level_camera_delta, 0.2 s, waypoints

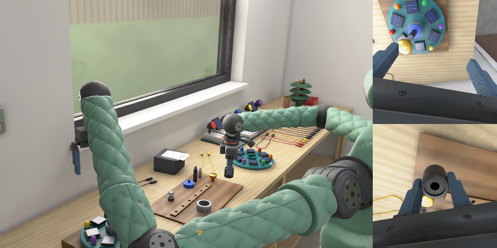R 210 719 1565, 0 100 0, -6 0 -100, 39. L -242 495 1075, 0 100 0, -81 0 -59, 110. Base. Camera 804, 1 31 95, 100 -4 0

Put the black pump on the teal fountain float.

R525486548500500500494 L500500500500500500500 B500500500
